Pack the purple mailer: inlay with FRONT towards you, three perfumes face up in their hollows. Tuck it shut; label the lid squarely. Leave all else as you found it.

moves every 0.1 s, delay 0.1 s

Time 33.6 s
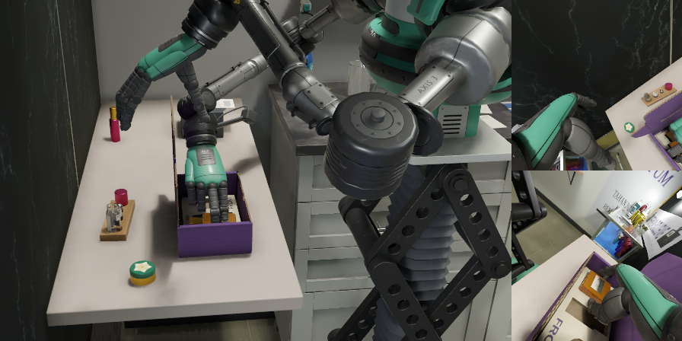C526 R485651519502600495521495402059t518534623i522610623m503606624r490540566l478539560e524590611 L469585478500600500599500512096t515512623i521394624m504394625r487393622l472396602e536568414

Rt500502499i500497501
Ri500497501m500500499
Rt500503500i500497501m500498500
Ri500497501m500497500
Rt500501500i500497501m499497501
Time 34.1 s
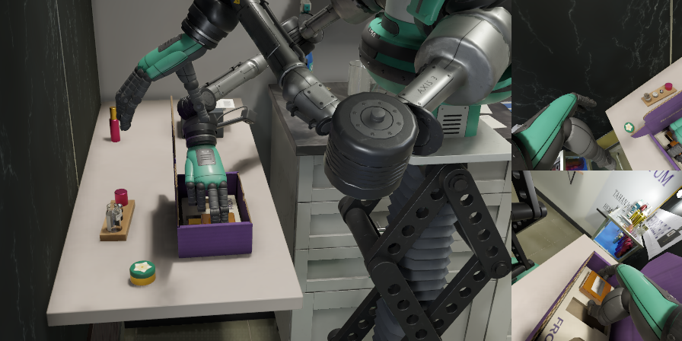C526 R485651519502600496521495402058t517533622i522606624m503606623r490540566l478539560e524590611 L469585478500600500599500512096t515512623i521394624m504394625r487393622l472396602e536568414

Rm500499501
Rm500501501
Rm500502500
hold
R500497500
R500495500
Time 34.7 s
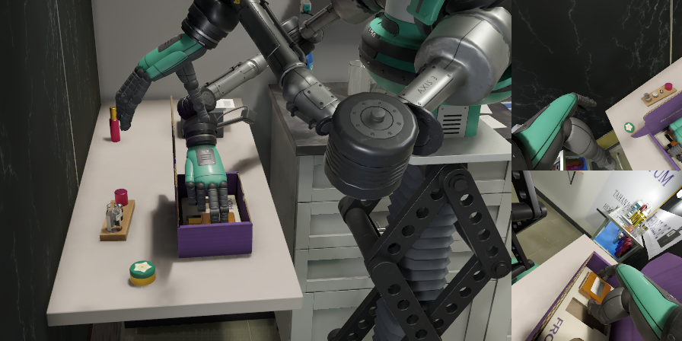C526 R485651518502600496521495402055t517534622i522603625m503605624r490540566l478539560e524590611 L469585478500600500599500512096t515512623i521394624m504394625r487393622l472396602e536568414

hold
Rt499497501
Rt498491502i500502500m501500501
Rt498489502i500503499
Rt500506500i499499500m501493501
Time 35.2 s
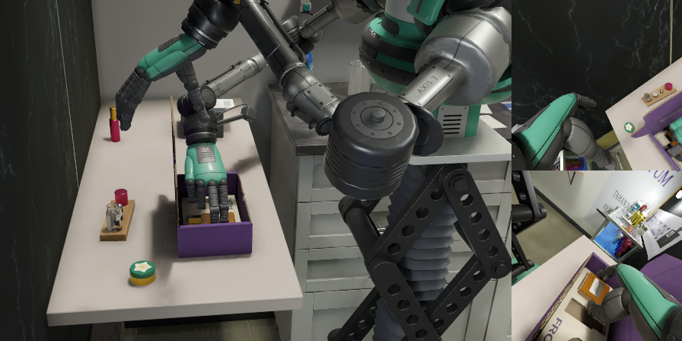C526 R485650519502600496522495402059t517531623i522604625m503606624r490540566l478539560e523590611 L469585478500600500599500512096t515512623i521394624m504394625r487393622l472396602e536568414

Rt501514498i499500500m500492501
Rt501516497i500498501m500492501
Rt502515495i500498500m500494500
Rt502515495i500501499m500492500
Ri500503498
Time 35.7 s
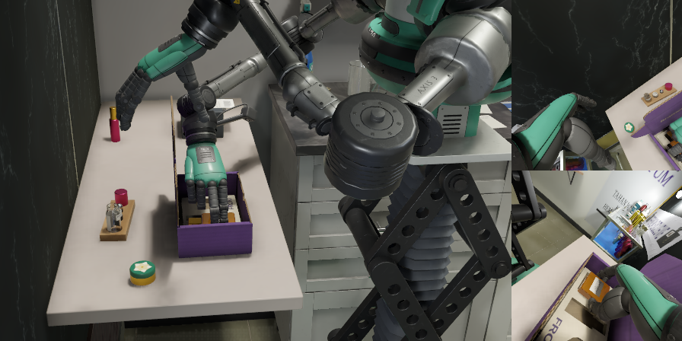C526 R485650519502600496521495402049t517538623i521604625m504600626r490540566l478539560e523590611 L469585478500600500599500512096t515512623i521394624m504394625r487393622l472396602e536568414

Ri501500500
Rt499510497i500495502m501490501
Ri500494502
Ri500495501
hold
